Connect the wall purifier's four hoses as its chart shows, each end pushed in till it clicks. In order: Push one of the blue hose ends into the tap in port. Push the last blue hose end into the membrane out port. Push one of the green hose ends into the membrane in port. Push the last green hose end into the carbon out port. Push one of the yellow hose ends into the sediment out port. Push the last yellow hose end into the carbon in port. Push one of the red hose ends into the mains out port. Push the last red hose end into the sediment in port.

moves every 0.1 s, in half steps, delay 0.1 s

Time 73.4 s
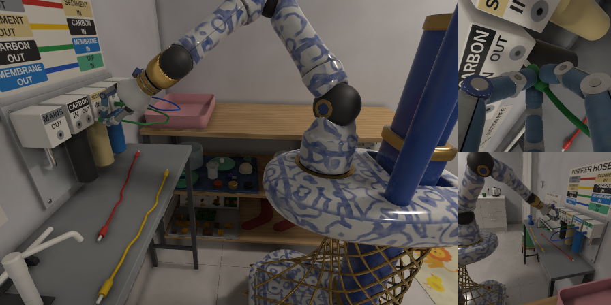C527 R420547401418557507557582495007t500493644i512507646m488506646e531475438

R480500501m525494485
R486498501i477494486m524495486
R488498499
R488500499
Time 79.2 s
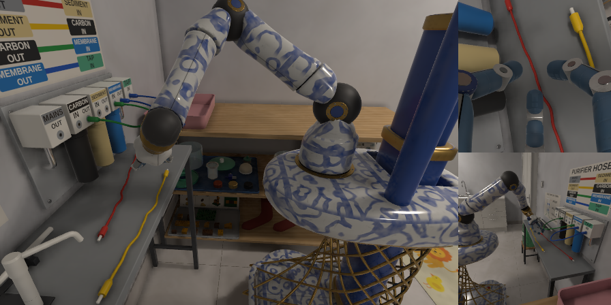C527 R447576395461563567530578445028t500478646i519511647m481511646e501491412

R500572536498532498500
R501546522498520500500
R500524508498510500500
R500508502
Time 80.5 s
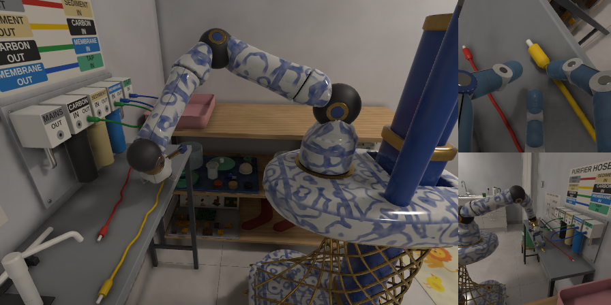C527 R449598410488565575511576436028t500478646i519511647m481511646e494506414

R507524528500506500500
R503518518
R501514512500504500500m499501501
hold
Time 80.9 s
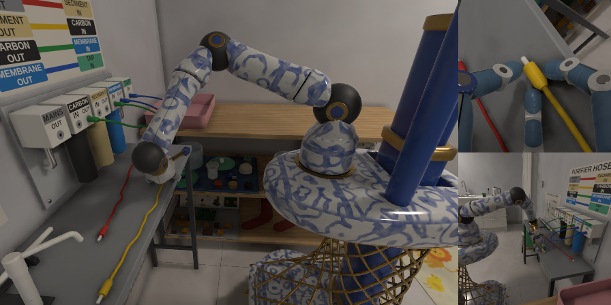C527 R450602415490565575508576435025t500478646i518507645m482508645e494508417

Rt500505500i497502502m503502502
Rm503502502
Rt500505500
Rt500505500i496502501m504502501
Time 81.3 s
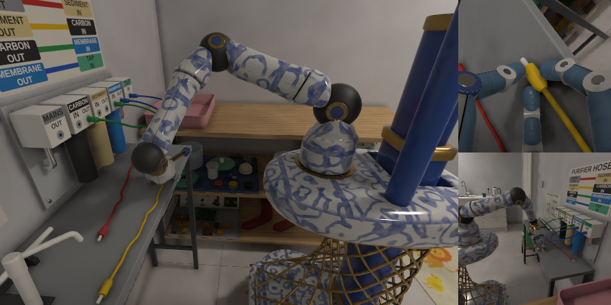C527 R451602415491565575508576435018t500481647i516505645m484505646e494508417

Rt500505500i496502501m504501501
Rt500505500i496502501m505501501
Rt500505500i500504501m500504501
Rt500501500i498503500m503503500
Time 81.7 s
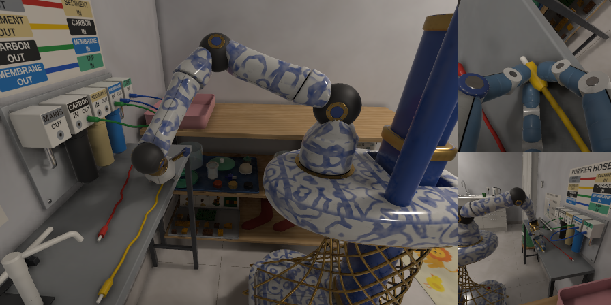C527 R451602415491565575508576435011t500487647i513503646m487503647e494508417

Rt500505497i492499496m509499496
R500506502t500509494i486496493m515495492
Rt500512493i482494491m518494490
hold
R500498500
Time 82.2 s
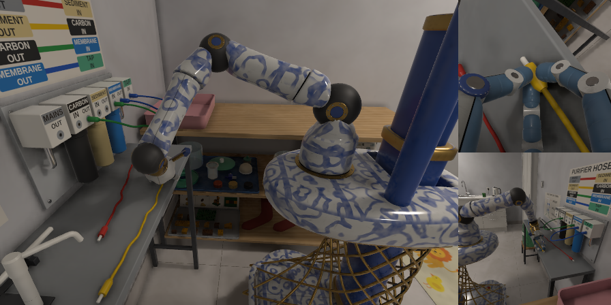C527 R450603416491565575508576435008t500489645i512503645m488503646e494508417

R500490500t500510495
R500482500
R500476498t500506497i482494490m518494490e508486508
R500474496
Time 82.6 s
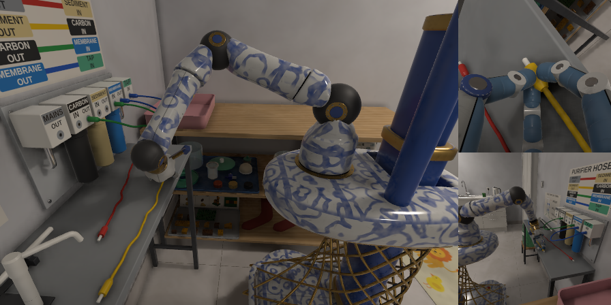C527 R451600415491565575508576435006t500493644i512504646m488504646e494507417

R500478494
R500484492
R500492496
Rt500504498i481494489
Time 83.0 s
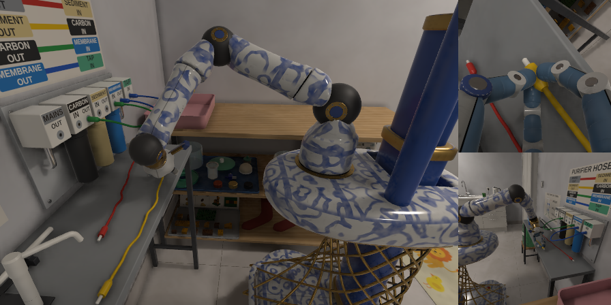C527 R451596414491565575508576435006t500493644i512504646m488504646e495505418

hold
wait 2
Ri480495488m519494489
hold
R492496496500498500500
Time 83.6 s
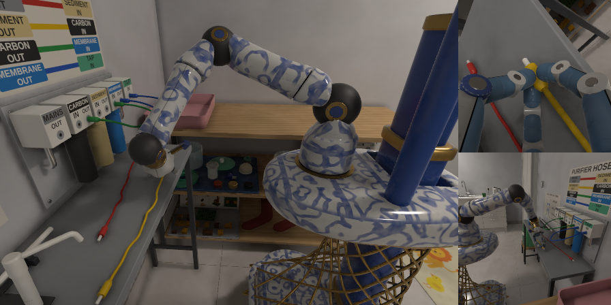C527 R451596414491565575508576435006t500493644i512504646m488504646e496504418

R479492485500494500500i481495489m518495490
R462480466500486500500
R447462447502476500500
R441444433502468502500
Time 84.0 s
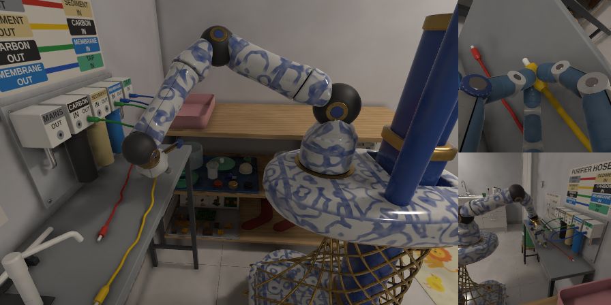C527 R445593410486565575513576436006t500493644i512504646m488504646e495504415

R448432427502462502500t500503499i481496489m519495490
R458422430502458500500e515460481
R467416436504456500500i480496489m519496490e522454491
R471410444504454502500m520495489e532446500
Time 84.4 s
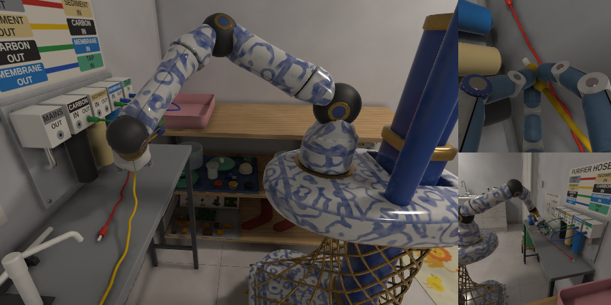C527 R434579395466564569529577443006t500492644i512504646m488504646e496498408

R472404452504452502500
R476400469502452500500m520496490
R477402489502454500500
R479406517502454502500t500502499m520496489
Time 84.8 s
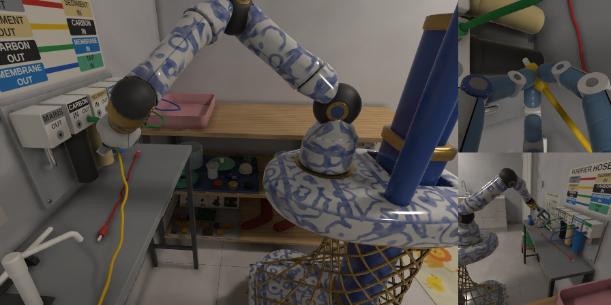C527 R427559386444563555546578458006t500493644i512504646m488505646e505486410

R480416547502454502500i480496488e582442570
R482430575502452500500e592454583
R485444597502452500500e600462587
R494464608502454500500i479496488e598476583
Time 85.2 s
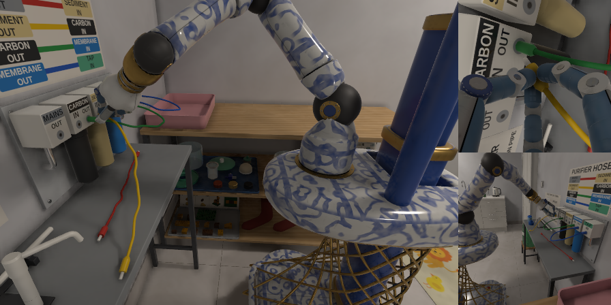C527 R422542396429561534557579476006t500493644i512505646m488505646e521474423

R504488612502456502500e590490581
R511514603500462502500e572508578
R513538591500466500500e552524573
R508544571500474500500e531532560
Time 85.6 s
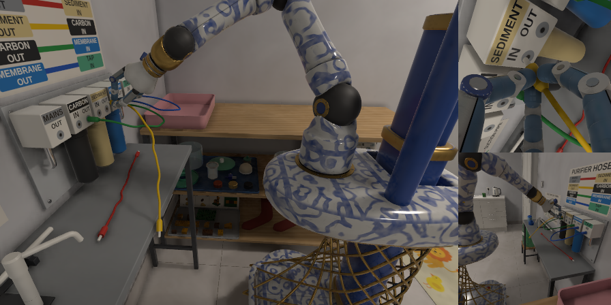C527 R423541416421560512560580495006t500493644i512505646m488505646e539471439

R498534542500484500500t500501500m521496488e508528540
R489520517500492500500e495518522
R488512507500496500500
R492506504500498500500
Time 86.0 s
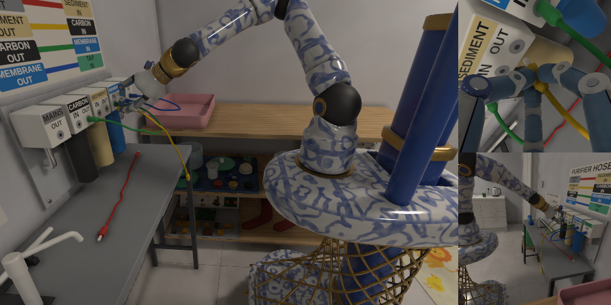C527 R422547424420560504560580502006t500493644i512505646m488505646e542476448

hold
hold
hold
hold
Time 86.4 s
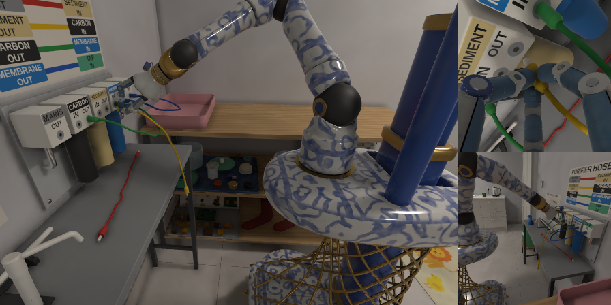C527 R421548424420560503560580502006t500493644i512505646m488505646e542477448

hold
hold
Rm522496488
hold
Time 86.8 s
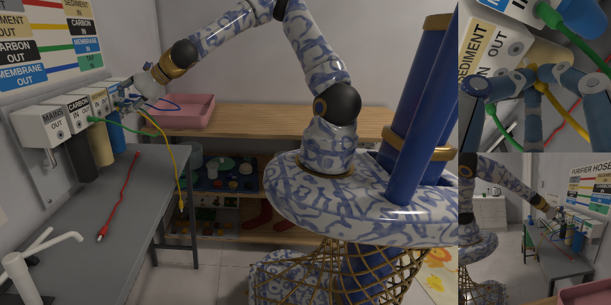C527 R421548424420560503560580502006t500493644i512505646m488505646e542477448

hold
hold
hold
hold
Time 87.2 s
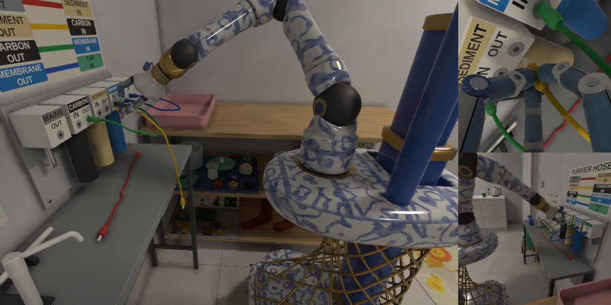C527 R421548424420560503560580502006t500493644i512505646m488505646e542477448

hold
hold
hold
hold
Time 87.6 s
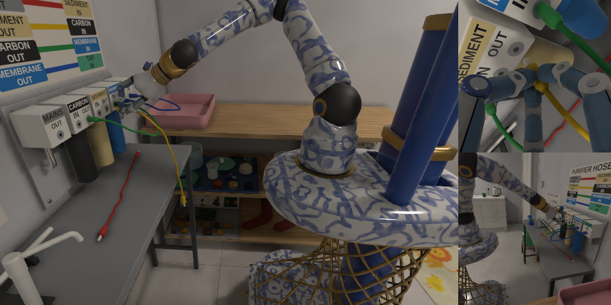C527 R421548424420560503560580502006t500493644i512505646m488505646e542477448

hold
hold
hold
hold
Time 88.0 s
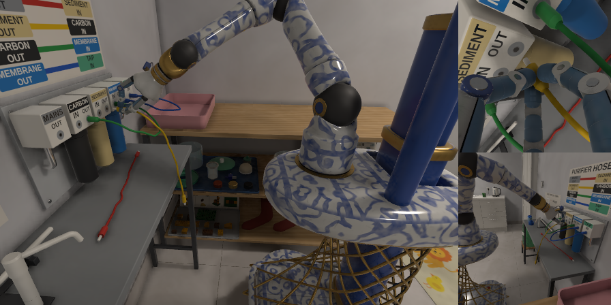C527 R421548424420560503560580502006t500493644i512505646m488505646e542477448

hold
hold
hold
hold
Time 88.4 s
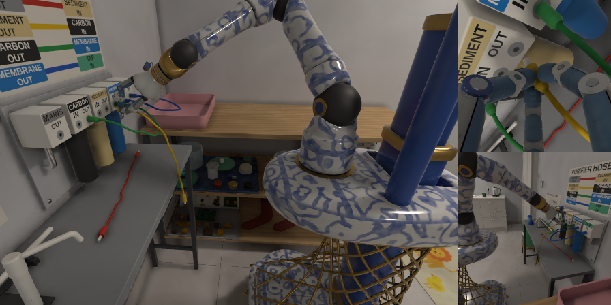C527 R421548424420560503560580502006t500493644i512505646m488505646e542477448

hold
hold
hold
R494498500500498500500m522495487
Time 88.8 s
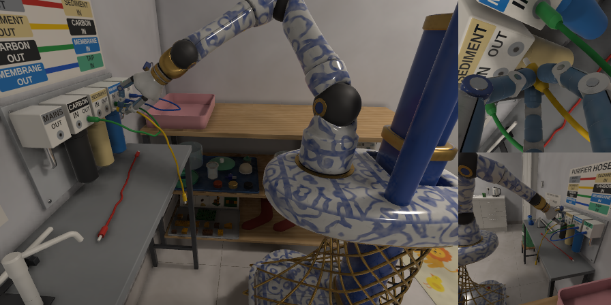C527 R421548424420560503560580502006t500493644i512505646m488505646e542477448

R490498499t500503499i475494485m526493484
R488498501500498500500i474493484m526493483
R488498501i475494485m526494484
R486498499
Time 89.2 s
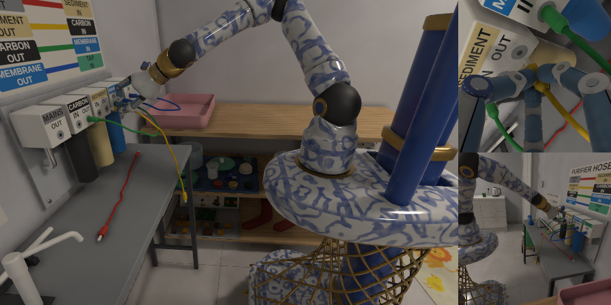C527 R420547424420560502560580503005t500493644i512505646m488505646e540477448

R486498499
R488498501i475494484
R488498501
R488500501
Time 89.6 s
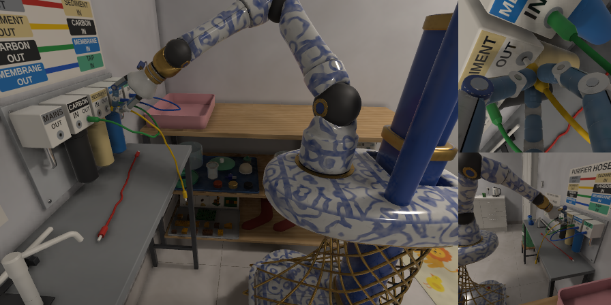C527 R417547424420560502560580503005t500493644i512505646m488505646e538478447

R490500501
R494500502m526493483
hold
Ri474494484
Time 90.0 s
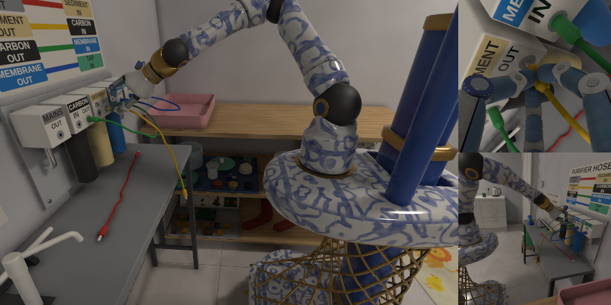C527 R415547424420560502560580503005t500494644i512505646m488505646e537478447

Rt500502499
Rt500503498i471492480m528492480
R496500500t500504498i470491479m530491479
R494500500i470492479
R492500500
R492500502
R492500502
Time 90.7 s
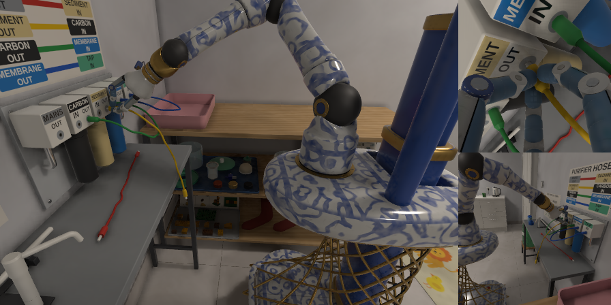C527 R415547424420560502560580503005t500494644i512505645m488505646e537479447

R492500500
R490502499
R488502501m530491479
R488502501
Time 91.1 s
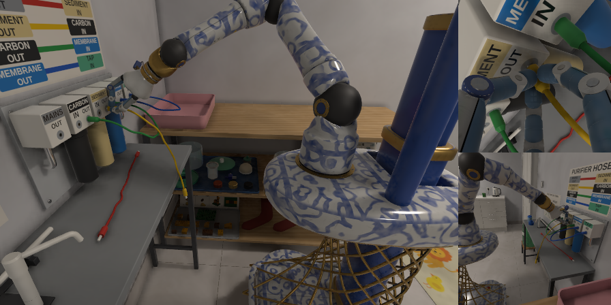C527 R414547424420560502560580503005t500494644i512505645m488505646e536479447

R486502501t500503499i470492479
R484502501
R484502501
R488502501
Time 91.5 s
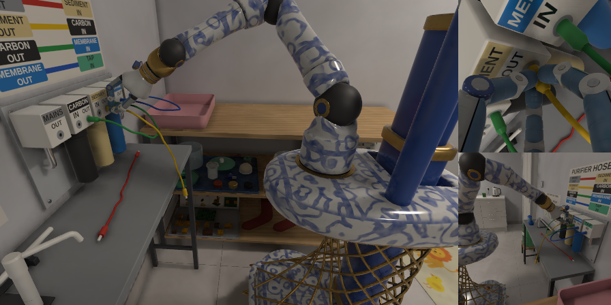C527 R413547424420560502560580503005t500495644i512506645m488506646e535479447

Rt500502499
R494502502m531490478
R498502502
R502500500
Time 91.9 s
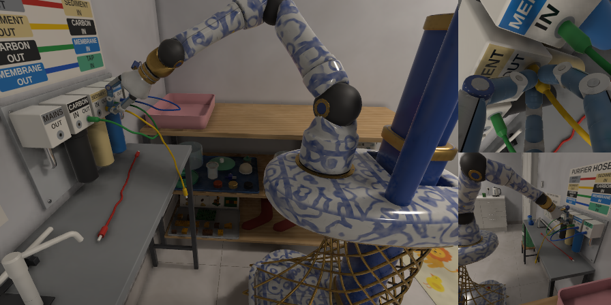C527 R413547424420560502560580503005t500495644i511506645m488506646e535480447

R506500500
hold
hold
R506500500t500503499i478491486m524493485
Rt500501500i491498496m509498496
